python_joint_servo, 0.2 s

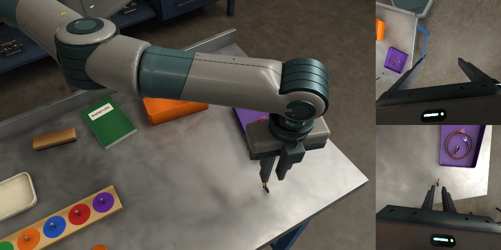R joints 100 14 -102 41 -76 91 -113, 811 -198 73, 0 1 -100, 67 74 1, 22. L joints 125 28 -113 65 -61 99 -148, 698 264 267, 0 0 -100, 0 100 0, 128. Torso joints 592. Base. Camera 893 -531 686, -39 43 -81, 78 62 -5
right.servo_j([1.753, 0.252, -1.774, 0.707, -1.331, 1.595, -1.967])
right.gripper.move(0.022)
left.servo_j([2.182, 0.495, -1.968, 1.128, -1.061, 1.725, -2.576])
left.gripper.move(0.128)
torso.move(0.592)
base.move(0.000, 0.000, 0.000)

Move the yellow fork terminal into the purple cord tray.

right.servo_j([1.751, 0.247, -1.776, 0.678, -1.339, 1.595, -2.002])
